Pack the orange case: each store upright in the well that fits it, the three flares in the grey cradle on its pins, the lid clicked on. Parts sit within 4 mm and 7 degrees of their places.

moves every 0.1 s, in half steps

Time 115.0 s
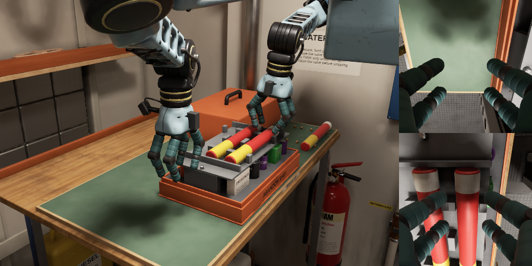C521 R545582478490599506582512443039t519473631i519528631m481528631r481472631e593513537 L489585420500600500556500583044t519530631i519470631m481470631r481530631e481498351

R577494591496500492500t500499500
R593500607494500491500
R598504616494500491500
R600512617494500491500
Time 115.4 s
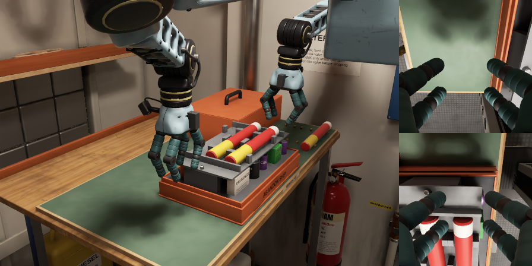C521 R558582493494600503582506443040t519472631i519528631m481528631r481472631e616506541 L489585420500600500556500583044t519530631i519470631m481470631r481530631e481498351

R599518619495500489500
R598526616495500489500
R597532618495500489500
R597538615495500489500
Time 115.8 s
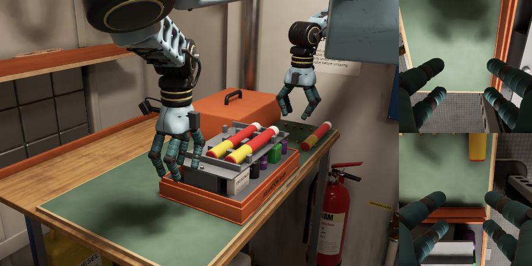C521 R573586512499600499582500443040t519472631i519528631m481528631r481472631e638498537 L489585420500600500556500583044t519530631i519470631m481470631r481530631e481498351

R597542615494498491500
R597544615496498492500
R597548615497500490500
R595550614497500490500
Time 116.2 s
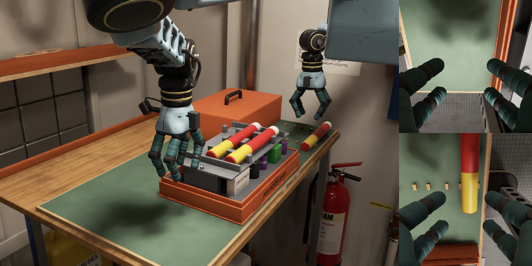C521 R588593530504600496583494444040t519472631i519528631m481528631r481472631e648493532 L489585420500600500556500583044t519530631i519470631m481470631r481530631e481498351

R595552611495500489500
R587550605497500490500
R579546595496500492500
R563538576498498493500
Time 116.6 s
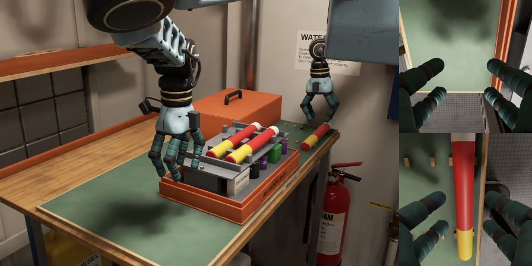C521 R602601547509599493582488444040t519472631i519528631m481528631r481472631e648493532 L489585420500600500556500583044t519530631i519470631m481470631r481530631e481498351

R547530554
R530518534
R517508517
R508502506501500498500
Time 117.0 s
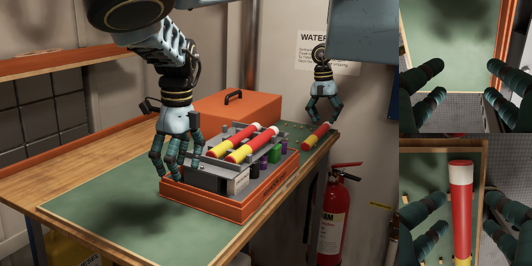C521 R608605554511599492582486445040t519472631i519528631m481528631r481472631e647494533 L489585420500600500556500583044t519530631i519470631m481470631r481530631e481498351

hold
hold
hold
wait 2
R498498496
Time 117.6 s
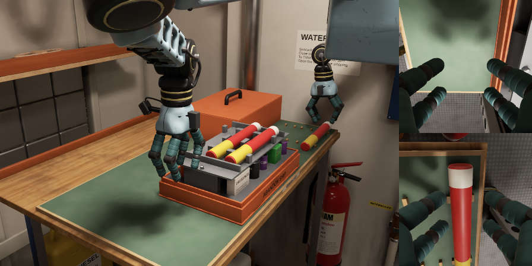C521 R609605555512599492582486445040t519472631i519528631m481528631r481472631e647495533 L489585420500600500556500583044t519530631i519470631m481470631r481530631e481498351

R499498494
hold
hold
hold
R500512497502502501500
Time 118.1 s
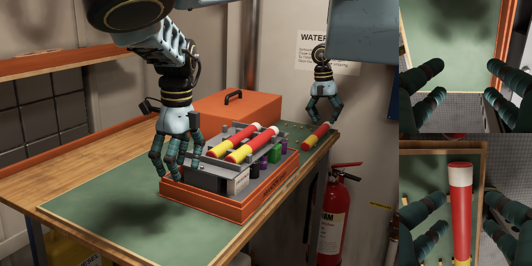C521 R608605555512599492582486445040t519472631i519528631m481528631r481472631e647495533 L489585420500600500556500583044t519530631i519470631m481470631r481530631e481498351

R498526499
R498538499
R501542498
R501536498
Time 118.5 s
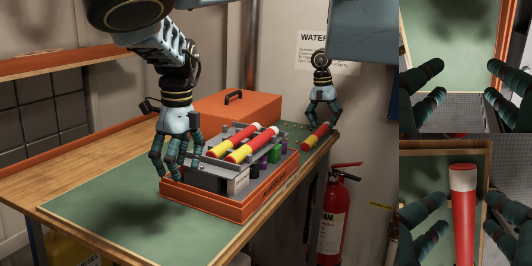C521 R608610555511599492582486444040t519472631i519528631m481528631r481472631e644497534 L489585420500600500556500583044t519530631i519470631m481470631r481530631e481498351

R502526497t500506500i500495500m500494500r500505500
R501516498t500512500i500489500m500488500r500511500
Ri500488500r500511500
R500504497t500503499i500496499m500496499r500504499
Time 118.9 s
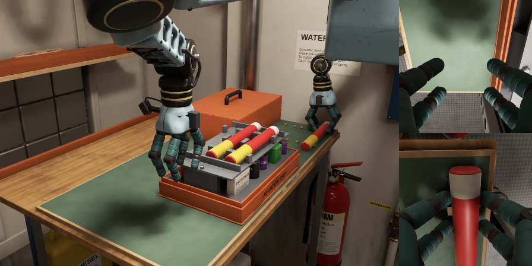C521 R608614555511599492582486444026t519479631i519522631m481522631r481479631e642499535 L489585420500600500556500583044t519530631i519470631m481470631r481530631e481498351

Rt500507497i500488496m500487495r500512496
Rt500515493i500476489m500475489r500523490
Rt500519491i500471485m500470485r500529486
Rt500519492i500472486m500471486
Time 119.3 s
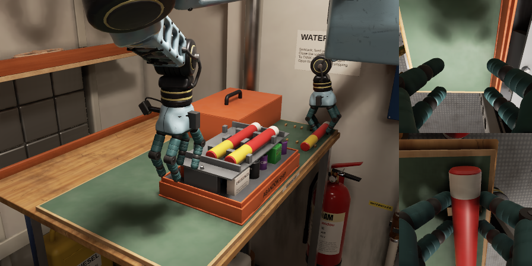C521 R608614555511599492582486444023t519480630i519520630m481520630r481480630e642499535 L489585420500600500556500583044t519530631i519470631m481470631r481530631e481498351

Ri500472487
R501498498t500518493r500527487
R501488498
R500472497
R491450491
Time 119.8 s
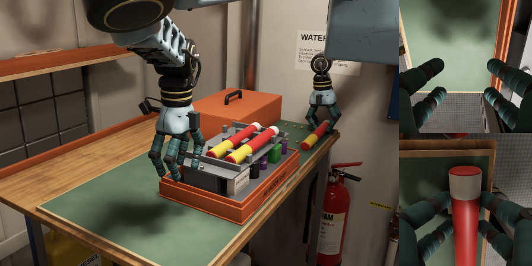C521 R608613555511599492582486444023t519480630i519520630m481520630r481480630e643498535 L489585420500600500556500583044t519530631i519470631m481470631r481530631e481498351

R481430481
R460412466
R441404452
R422404441
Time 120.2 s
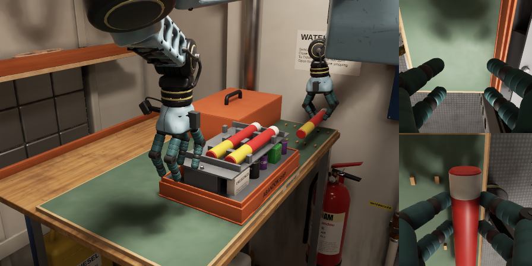C521 R602599550511599493582487444023t519480630i519520630m481520630r481480630e648494532 L489585420500600500556500583044t519530631i519470631m481470631r481530631e481498351

R412408431
R403416427
R399424421
R396432419
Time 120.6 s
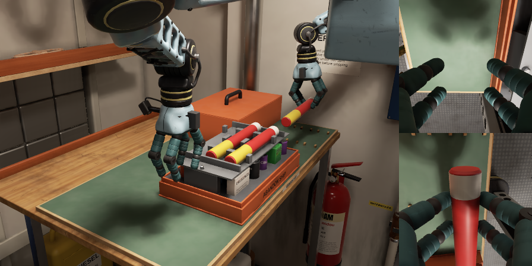C521 R586586539512599493582487444023t519480630i519520630m481520630r481480630e647493533 L489585420500600500556500583044t519530631i519470631m481470631r481530631e481498351

R394440418
R391448416
R388458413e407528536
R386470412
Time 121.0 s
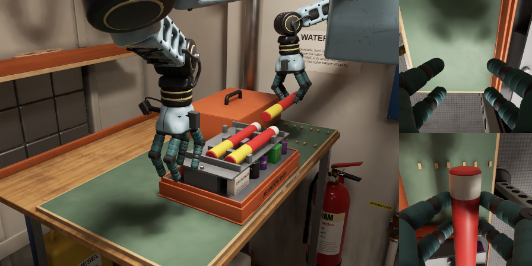C521 R569579526512599493582486444023t519480630i519520630m481520630r481480630e636497538 L489585420500600500556500583044t519530631i519470631m481470631r481530631e481498351

R384480411
R386488409
R384494408
R384496408
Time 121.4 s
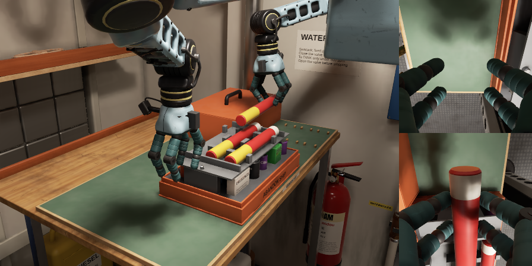C521 R551577512512599493582486444023t519480630i519520630m481520630r481480630e616503542 L489585420500600500556500583044t519530631i519470631m481470631r481530631e481498351

R383498410
R384506411
R389514414
R403526422e386528459
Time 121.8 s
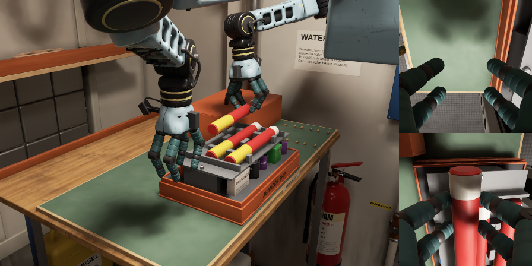C521 R532578499513599493582486444023t519480630i519520630m481520630r481480630e594509539 L489585420500600500556500583044t519530631i519470631m481470631r481530631e481498351

R419532434e405524458
R441530452
R461524469
R480514483
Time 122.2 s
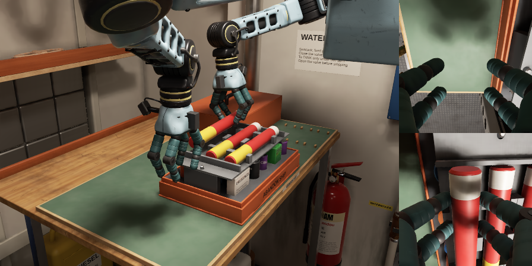C521 R523583491513599493582486444023t519480630i519520630m481520630r481480630e581512533 L489585420500600500556500583044t519530631i519470631m481470631r481530631e481498351

hold
hold
hold
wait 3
R505500504
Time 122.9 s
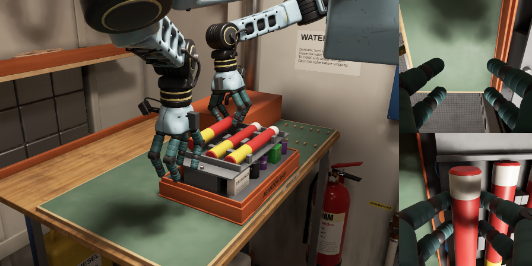C521 R522584491512599493582486444023t519480630i519520630m481520630r481480630e580513532 L489585420500600500556500583044t519530631i519470631m481470631r481530631e481498351

hold
hold
hold
hold
R504506498
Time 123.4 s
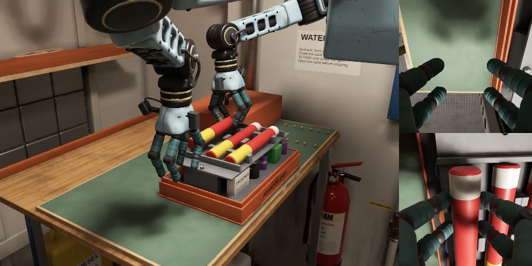C521 R522584491512599493582486444023t519480630i519520630m481520630r481480630e581513532 L489585420500600500556500583044t519530631i519470631m481470631r481530631e481498351

R504516498497500500500
R504524498
R503528500t499517494
R503524500
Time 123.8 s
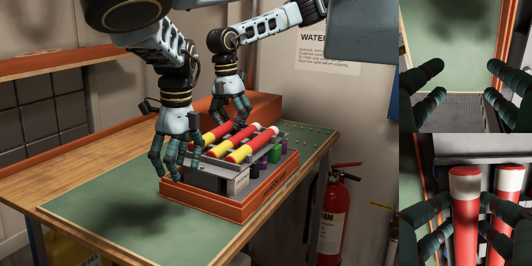C521 R522587491512599492582486444023t519480630i519520630m481520630r481480630e581514531 L489585420500600500556500583044t519530631i519470631m481470631r481530631e481498351

R503518500
hold
hold
hold
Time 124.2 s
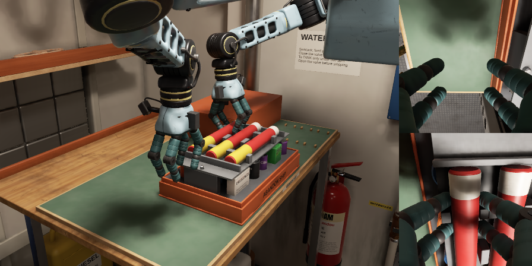C521 R522590491512599492582486444023t518480630i519520630m481520630r481480630e581515531 L489585420500600500556500583044t519530631i519470631m481470631r481530631e481498351

R503500500
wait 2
Rt500509498i500485495m500485495r500515495
Rt500499500i500499500m500499500r500499500
Rt500498500i500502500m500502500r500498500
R503502500t500497500i500503500m500503500r500497500
Rr500499500
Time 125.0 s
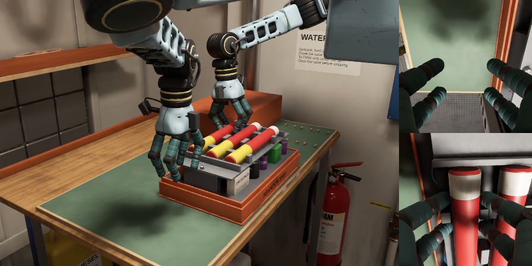C521 R522590491512599492582486444029t518477630i519522630m481523630r481477630e581515531 L489585420500600500556500583044t519530631i519470631m481470631r481530631e481498351

Rt500499500
R503490500
R503476500t500499500i500501500m500501500r500499500
R503458500502500501500i500502500m500502500r500498500
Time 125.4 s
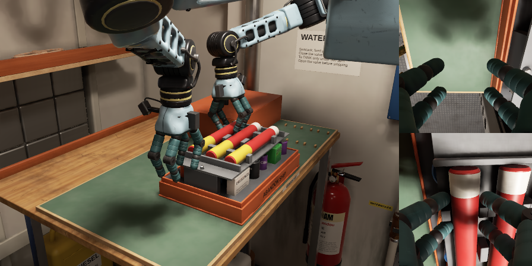C521 R522588491511599492582486444031t518476630i519523630m481523630r481477630e581515531 L489585420500600500556500583044t519530631i519470631m481470631r481530631e481498351

R503444500t500498501i500502501
R503444510502500501500t500500501i500499500m500499500r500502500
R504460525502500504500t500505499i500492498m500491498r500509498
R509478556t500502500i500498500m500498500r500502500
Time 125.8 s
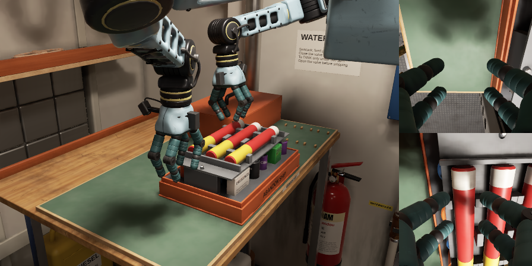C521 R522581493510599493582488444027t518478631i519521630m481521630r481480630e582512533 L489585420500600500556500583044t519530631i519470631m481470631r481530631e481498351

R512490588502500504500t500507498i500491498m500491498r500509498
R517496616502500504500t500501500i500499500m500499500r500501500
R519498633504500505500t500506498i500492498m500492498r500509498
R521500641505500504500t500498501i500503502m500504502r500496502
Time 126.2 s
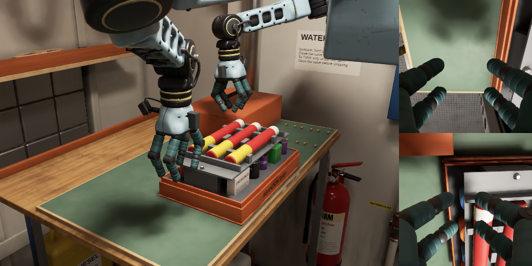C521 R524580510508599494582490444018t518482629i519516629m481516629r481485629e590509537 L489585420500600500556500583044t519530631i519470631m481470631r481530631e481498351

R520500646505500504500i500504502m500504502
R520500646506500505500
R520498646505500506500
R520498646505500506500
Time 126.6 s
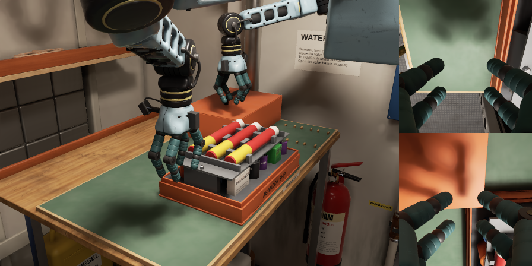C521 R527580533505600496582493444026t518479631i519521631m481521631r481479631e598507540 L489585420500600500556500583044t519530631i519470631m481470631r481530631e481498351

R520498646505500506500
R520498646
R520498643506502505500
R517498633
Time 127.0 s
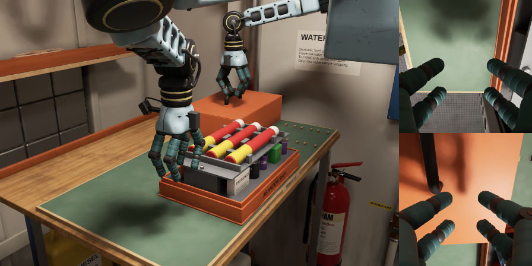C521 R529580554503600497582495444026t518479631i519521631m481521631r481479631e600506541 L489585420500600500556500583044t519530631i519470631m481470631r481530631e481498351

R514498619506500505500
R513500594
R508502563505500504500
R506504536
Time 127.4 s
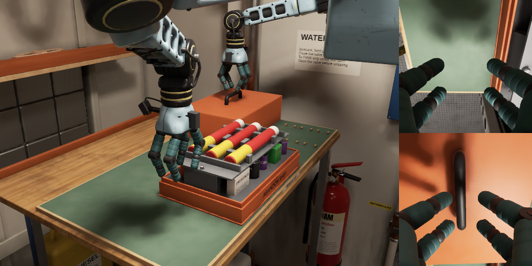C521 R531580571501600499582498443026t518479631i519521631m481521631r481479631e598506540 L489585420500600500556500583044t519530631i519470631m481470631r481530631e481498351

R504502515503500502500
hold
hold
hold
hold
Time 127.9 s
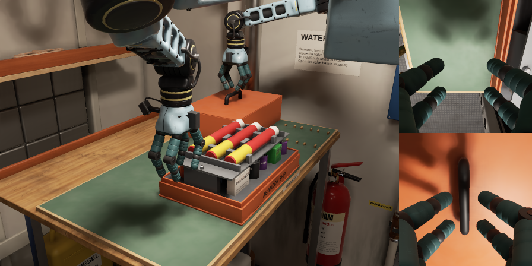C521 R531581573501600500583499443026t518479631i519521631m481521631r481479631e598506540 L489585420500600500556500583044t519530631i519470631m481470631r481530631e481498351

hold
hold
R501498496
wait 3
R500506497
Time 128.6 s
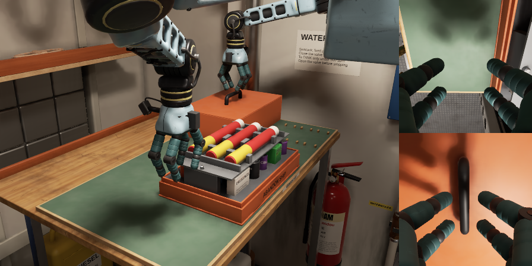C521 R531581572501600500582500443026t518479631i519521631m481521631r481479631e598506540 L489585420500600500556500583044t519530631i519470631m481470631r481530631e481498351

R498516496
R498524496
R500528497
R501524498
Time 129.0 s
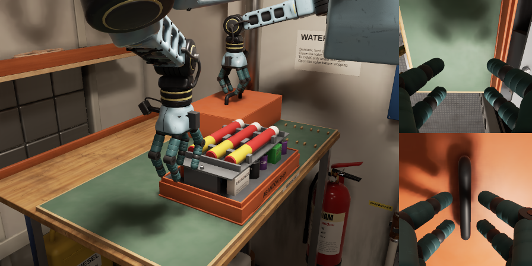C521 R531585572501600500583499444026t518479631i519521631m481521631r481479631e597507540 L489585420500600500556500583044t519530631i519470631m481470631r481530631e481498351

R501516498502500501500t500504500i500495500m500495500r500505500
R501508498
R502506497t500504500i500495500m500495500r500506500
Rt500504500i500494500m500495500r500506500
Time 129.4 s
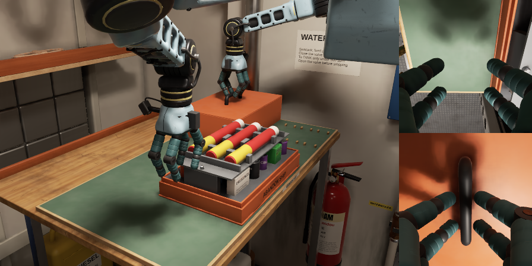C521 R531586572500600500583500444018t518483631i519516631m481516631r481484631e596508539 L489585420500600500556500583044t519530631i519470631m481470631r481530631e481498351

Rt500504500i500495500m500495500r500506500
Rt500504500i500495500m500495500r500506500
Rt500504501i500499500m500497500r500501500
Rt500501500i500497499m500498499r500503499
Rt500510495i500483492m500483492r500518491
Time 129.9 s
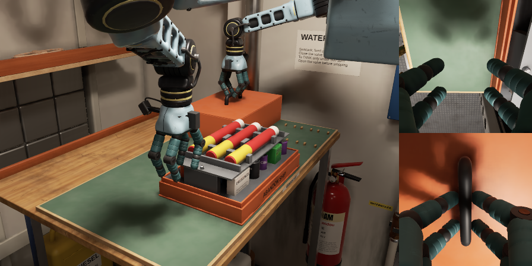C521 R531586572500600500583500444011t518486632i519514632m481514632r481486632e596508539 L489585420500600500556500583044t519530631i519470631m481470631r481530631e481498351

R501498498t500519489i500469482m500469482r500532481
R501486498t500525485i500462473m500462473r500539472
R501468498m500463474r500538473
R502434497t500523487i500463474
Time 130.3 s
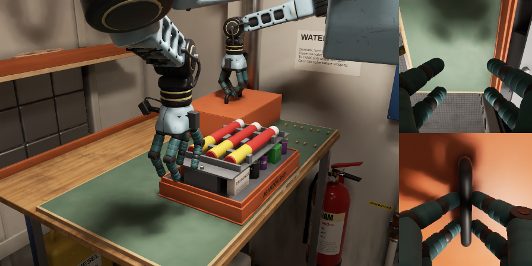C521 R531586572500600500583500444007t518488630i519512631m481512631r481489631e597508539 L489585420500600500556500583044t519530631i519470631m481470631r481530631e481498351

R502406497e512458514
R502380494
R503372490
R501372468
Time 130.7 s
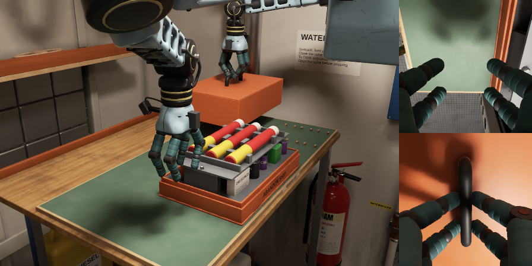C521 R531568572500600501582501443007t518489630i519512631m481512631r481489631e601501542 L489585420500600500556500583044t519530631i519470631m481470631r481530631e481498350

R498382442498500499500
R494396409
R490410384
R490428364497500498500
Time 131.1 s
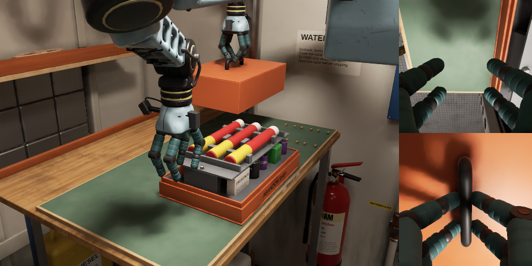C521 R529552559500600501582500443007t518489630i519512631m481512631r481489631e605496543 L489585420500600500556500583044t519530631i519470631m481470631r481530631e481498350

R488444353
R490464347
R490478344
R489492341496500499500
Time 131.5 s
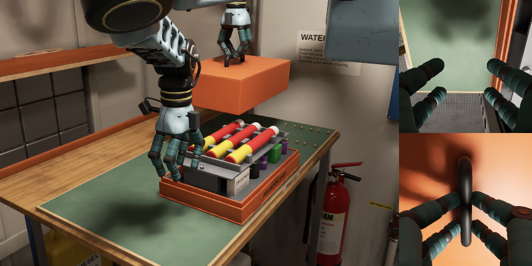C521 R527547535501600500582500443007t518489630i519512631m481512631r481489631e604494543 L489585420500600500556500583044t519530631i519470631m481470631r481530631e481498350

R489500341
R489506341e447506491
R489508341497500498500e433506486
R489510341e423506481
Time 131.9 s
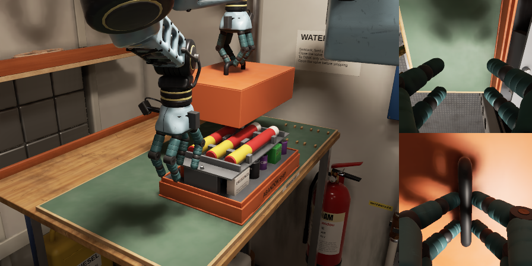C521 R526548514501600499582499443007t518489630i519512631m481512631r481489631e597495542 L489585420500600500556500583044t519530631i519470631m481470631r481530631e481498351

R488510340496500499500
R489510341
R490508344496498499500
R492506358
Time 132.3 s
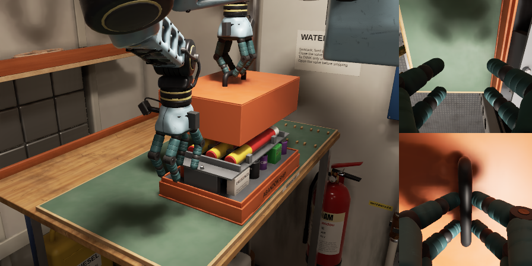C521 R523551487502600498582497443007t518489630i519512631m481512631r481489631e584497537 L489585420500600500556500583044t519530631i519470631m481470631r481530631e481498350

R495506375
R496504403
R499502433497500500500
R501500461
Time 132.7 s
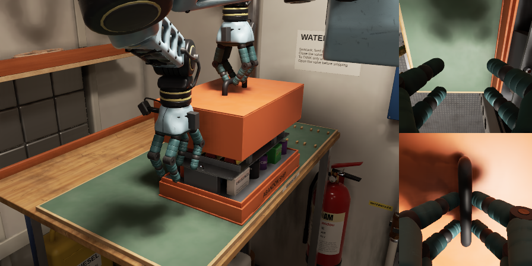C521 R522552472502600497583497444007t518489630i519512631m481512631r481489631e573499531 L489585419500600500556500583044t519530631i519470631m481470631r481530631e481498350

hold
hold
R504496498
hold
hold
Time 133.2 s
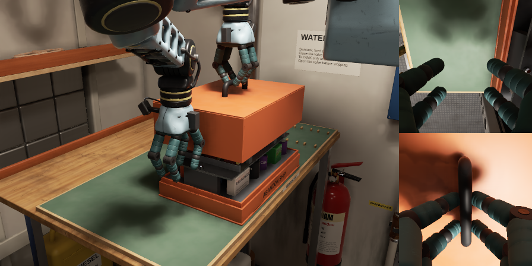C521 R522552471502600496583496444007t518489630i519512631m481512631r481489631e571499530 L489585420500600500556500583044t519530631i519470631m481470631r481530631e481498350

hold
Rt500522488m500463473r500537474
R503496502
R505496504
hold
R504496501
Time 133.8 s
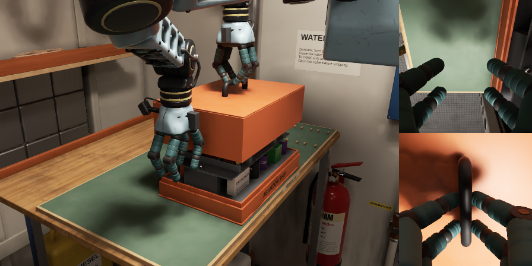C521 R522552471502600496583496444007t518488630i519512631m481512631r481489631e572499530 L489585420500600500556500583044t519530631i519470631m481470631r481530631e481498350

hold
hold
R503512500500500497500
R503530500498500496500
R503558500
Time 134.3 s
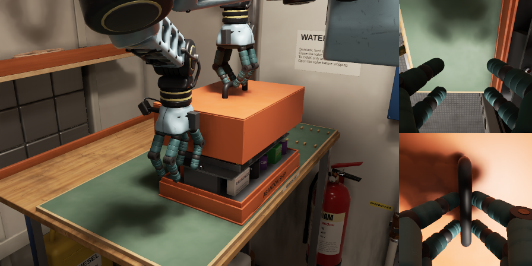C521 R522554471503600496583495444007t518488630i519512631m481512631r481489631e571500530 L489585420500600500556500583044t519530631i519470631m481470631r481530631e481498350

R504580501
R504588501
R506582499
R506564499
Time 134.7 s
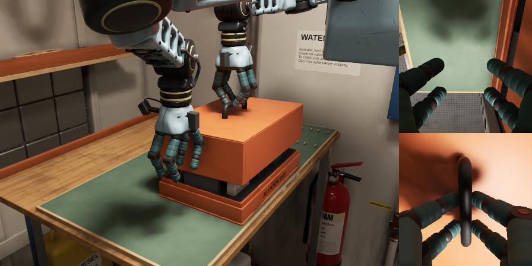C521 R522567471504600495582494444007t518488630i519512631m481512631r481489631e572506529 L489585420500600500556500583044t519530631i519470631m481470631r481530631e481498350

R504544498500500500500
R503526500
R503512500
R505504496
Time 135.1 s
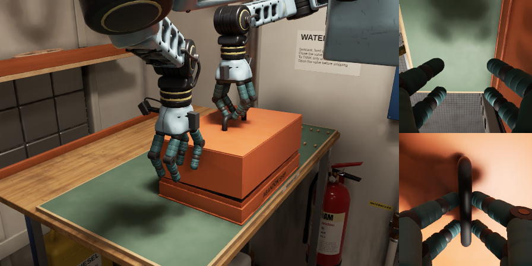C521 R522573471504600495582494444007t518488630i519512631m481512631r481489631e572509528 L489585420500600500556500583044t519530631i519470631m481470631r481530631e481498350

R506500492
R507498488
R507498488
R507498488
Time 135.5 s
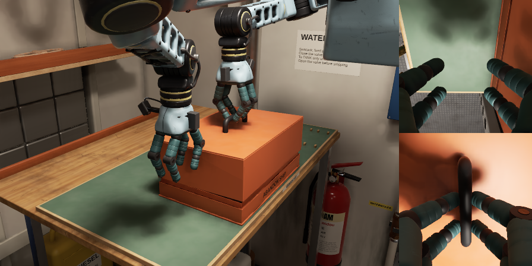C521 R522574470504600495582494444007t518488630i519512631m481512631r481489631e572509528 L489585420500600500556500583044t519530631i519470631m481470631r481530631e481498350

R506500492502500501500
R505502494503500502500
R505504496505500504500
R504506498505500504500
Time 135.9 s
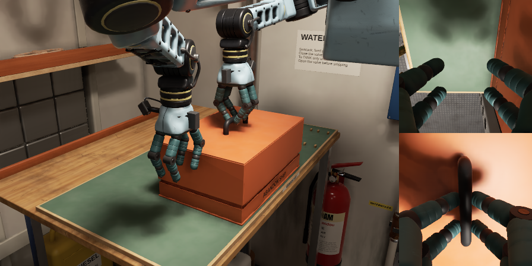C521 R523575469503600497582495443007t518488630i519512631m481512631r481489631e571510527 L489585420500600500556500583044t519530631i519470631m481470631r481530631e481498350

R504508501506500502500
hold
hold
hold
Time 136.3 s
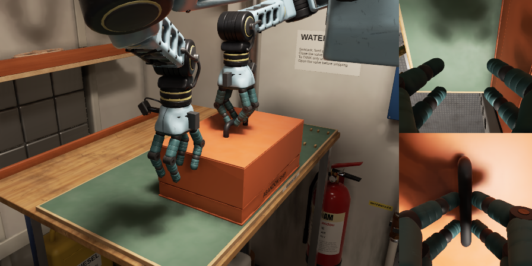C521 R523576469503600500582497443007t518488630i519512631m481512631r481489631e571510527 L489585420500600500556500583044t519530631i519470631m481470631r481530631e481498350

hold
R503504500
R503510500
R503516500
